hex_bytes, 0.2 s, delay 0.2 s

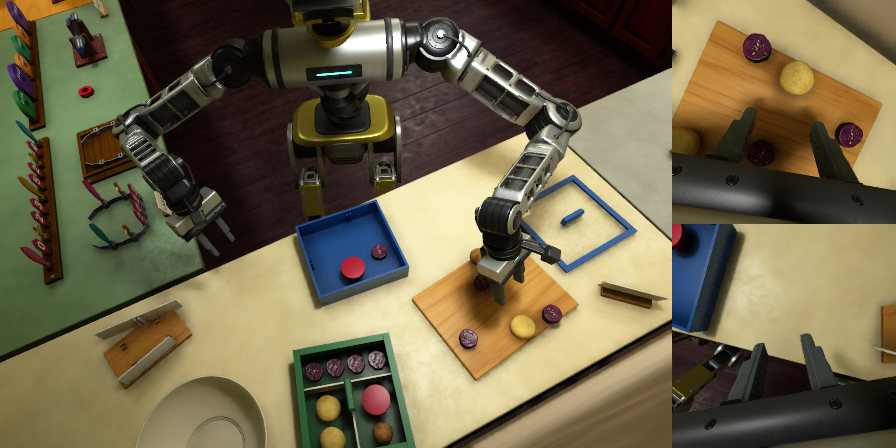R -327 782 461, 27 94 -22, -63 0 -78, 36. L 288 832 351, 26 93 -27, -71 0 -70, 58. Base. Camera 940, -8 84 54, 100 9 0

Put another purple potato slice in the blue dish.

800800800800800800ABE97275E8D189281A670793800800800
